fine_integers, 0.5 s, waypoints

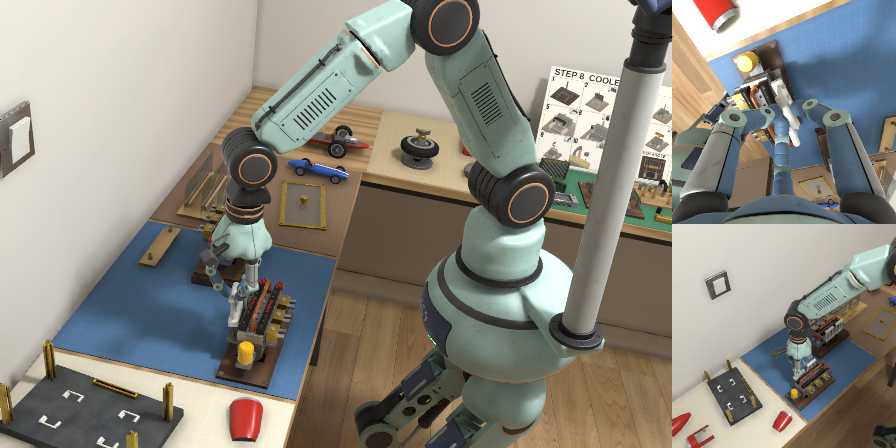R 460 58 139, 1 0 -100, 33 -94 0, 7, tips 0 -10 145, 15 9 148, -7 1 143. Base. Camera 589 962 851, -25 -81 -52, -97 21 14
46002,5774,13855,-30951,-5276,-114,661,0,-980,14470,1456,885,14751,-698,117,14302,0,0,0

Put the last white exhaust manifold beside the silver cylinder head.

45652,6023,13080,-31140,-4217,-112,0,0,-368,14156,-71,-278,13848,83,195,13942,-22,0,0
